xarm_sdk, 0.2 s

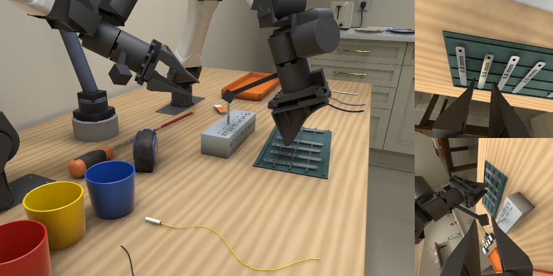R 265 -34 152, 75 47 -47, -38 -27 -88, 24. L 427 72 44, 37 2 -93, -3 100 1, 28. Camera 536 -546 292, -39 84 -38, 91 42 1
right.set_servo_cartesian([264.9, -34.2, 151.7, -117.9, -1.4, -56.8])
right.set_gripper_position(272)
left.set_servo_cartesian([427.3, 72.1, 43.9, 179.4, 21.6, -178.5])
left.set_gripper_position(315)

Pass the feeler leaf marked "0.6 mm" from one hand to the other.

right.set_servo_cartesian([264.9, -33.9, 151.8, -118.0, -1.3, -56.9])
left.set_servo_cartesian([426.4, 71.5, 29.4, 180.0, 21.7, -178.1])
